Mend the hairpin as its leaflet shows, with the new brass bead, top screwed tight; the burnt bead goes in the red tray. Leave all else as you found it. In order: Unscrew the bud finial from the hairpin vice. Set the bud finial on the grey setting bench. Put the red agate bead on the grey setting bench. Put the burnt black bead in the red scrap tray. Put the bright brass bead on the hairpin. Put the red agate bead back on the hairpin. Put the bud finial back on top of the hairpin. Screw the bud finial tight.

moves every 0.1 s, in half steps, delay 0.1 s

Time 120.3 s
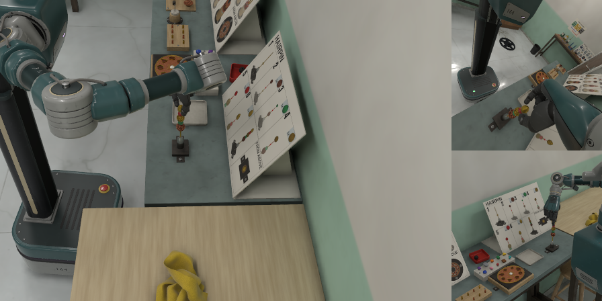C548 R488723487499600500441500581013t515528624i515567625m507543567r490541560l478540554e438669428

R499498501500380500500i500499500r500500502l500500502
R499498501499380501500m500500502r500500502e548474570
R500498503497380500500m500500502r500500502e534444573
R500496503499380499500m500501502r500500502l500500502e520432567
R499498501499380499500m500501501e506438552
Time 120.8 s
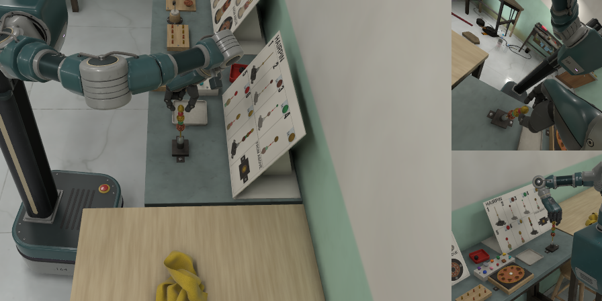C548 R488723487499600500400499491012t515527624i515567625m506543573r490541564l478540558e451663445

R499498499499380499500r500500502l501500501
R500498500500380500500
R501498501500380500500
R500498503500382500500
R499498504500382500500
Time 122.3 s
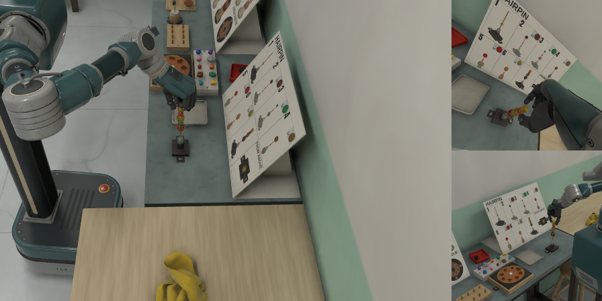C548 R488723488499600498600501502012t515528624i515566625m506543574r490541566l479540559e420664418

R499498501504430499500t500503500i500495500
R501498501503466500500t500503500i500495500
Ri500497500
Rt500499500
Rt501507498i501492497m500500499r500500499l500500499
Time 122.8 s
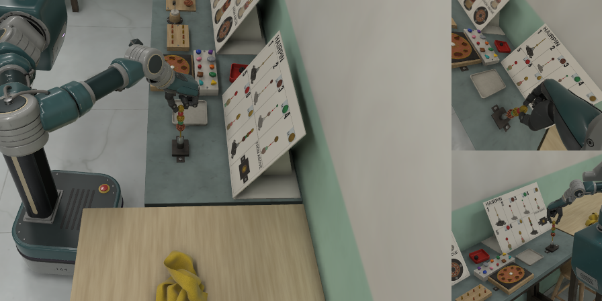C548 R488723488499600499587501549006t515531624i515561626m506544574r490541566l479540559e414669414

R496500501501508499500t501514496i502486495m500500497r500500497l500500497
R496500501500538500500t502518494i503482493e507506502
R497500503500570500500m500500497r500500497l501500497e525504509
R497500503500594500500m500500497r500500497
R497500503500606500500m500500497l501501498
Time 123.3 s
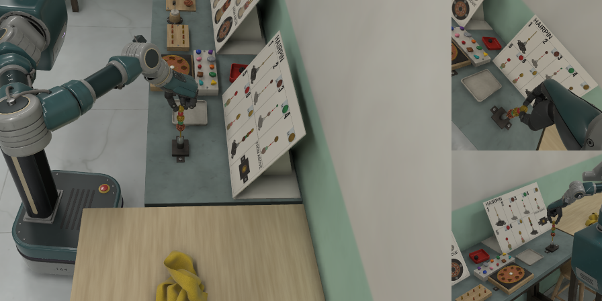C548 R488723488499600500596501528004t515533624i516560625m506544571r490540563l479540556e416669414

R500500503497614500500m500500497r500500497l500500498
R500500503497618500500m500500497l500500498e593452574
R500500503497620500500m500500497r500501497l500500498
R499500501497622500500e585466585
R499500501497622500500m500500497r500501498l500501498e569456589
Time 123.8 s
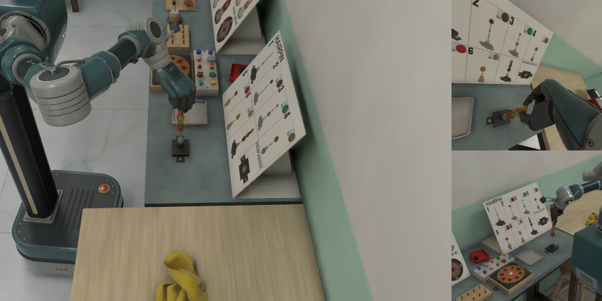C548 R488723487499600500578501437004t514533624i516559625m506544566r490541559l479540553e435660429

R497500503497622500500e553444593
R497500503497622500500t504517494m500501498r500501498l500501499e539448587
R499500501499622501500
R497500500499622501500e532504544
R497502500500622500500
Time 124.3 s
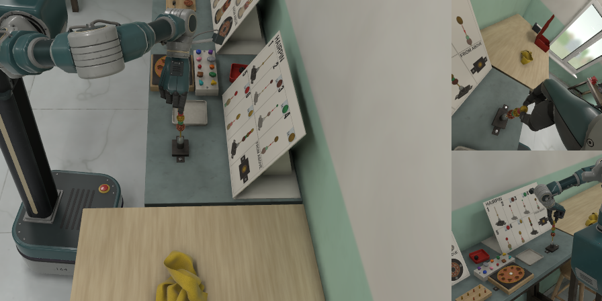C548 R488723487500600500485500401004t514533623i516560625m506545563r490542556l478541551e448650449

R497500500499620499500e518514516
R497500500500620500500
R497500503499622501500
R499502501500622500500
R497502500500622500500
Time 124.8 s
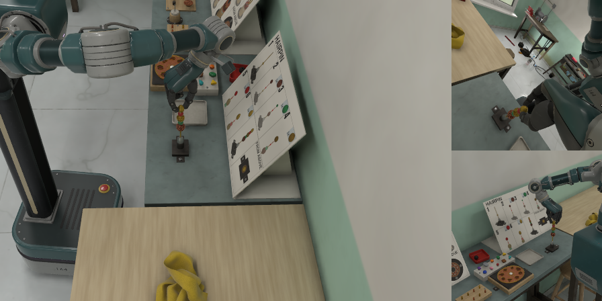C548 R488723487499600499408499462005t514533623i516559625m506545563r490542556l478541551e451654451

R496500501499622499500
R499500501499622499500t506517495i503484494r499501500
R499500501500622500500e444530418
R497500500501622499500
R497502500501622499500e421536412
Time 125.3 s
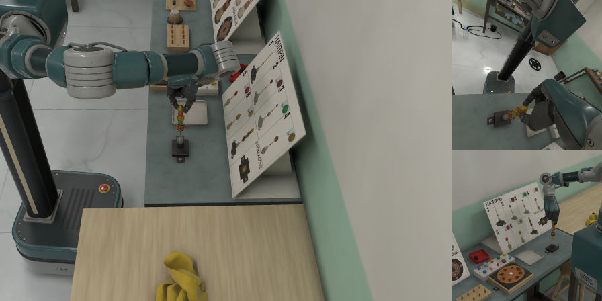C548 R488723488499600498420500560004t515533624i516559625m506545563r490543556l478541551e443658437

R496500501499622499500e412528421
R497500500499622499500e411530428
R497500500500618497500
R499500501500610497500
R497500503501598499500t504512496i502486495
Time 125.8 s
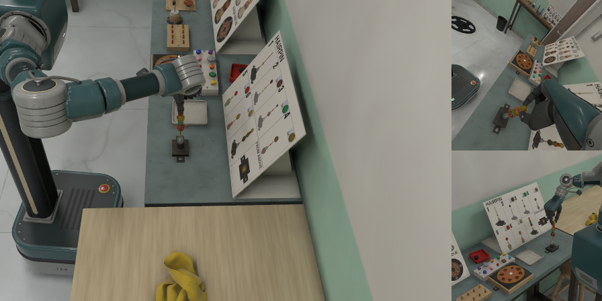C548 R488723488499600498510502599004t515534624i516561625m506545563r489543556l478541551e423664419

R497500503501562499500t501504499i500495499
R497500503501518499500t500499500i500501500
R497502503500462500500t500499500i500501500e520542495
R499502501500420500500t500498500i500501500e551564504
R499502499501392501500t500498500i500502500
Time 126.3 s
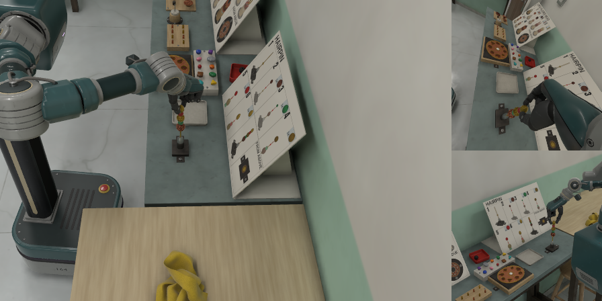C548 R488723488499600499544501590007t515532624i516563626m506545563r489543556l478541551e416664416

R499498501501382501500t500497500i500503500
R496498504501380501500i500502499
R496498504500380500500
R497500503500380500500t500498500m500499505r500499502l500499501e585492571
R499498501499380501500i499501500m500500506r500498506l501498505
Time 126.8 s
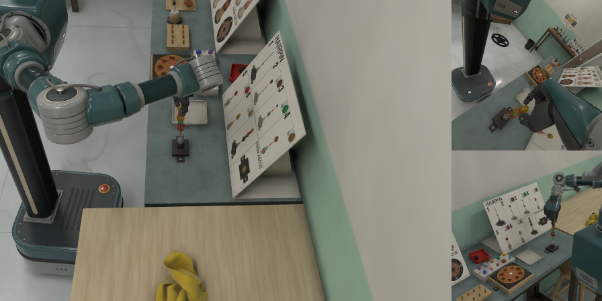C548 R488723487500600500450500587011t515529624i516566625m506545563r489543556l478541551e436671426

R499498501499380501500m500500506r500499505l500499504
R500498503499380501500m500500502l500499503e557484570
R500500503499380501500m500500502r500500502l500500502e541450574
R500498503497380500500m500500502e526428573
R499496501499380499500r500500502l501500502e513432560
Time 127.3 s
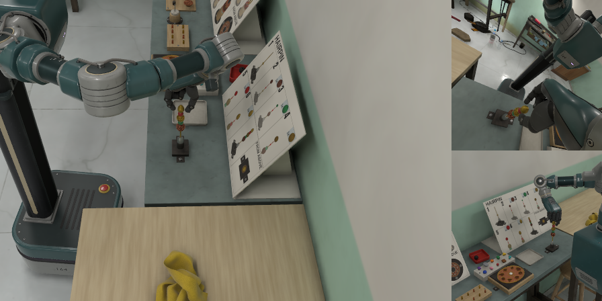C548 R488723488499600501400499502013t514528624i515567625m507544570r490541562l478539556e451666443

R499496501499380499500m500500502r500500502e501438547
R499496499500380500500m500500502l501500502e492450530
R500498500500380500500r500500502
R500498503500380500500m500500502r500499501
R500498503499380499500e474484473
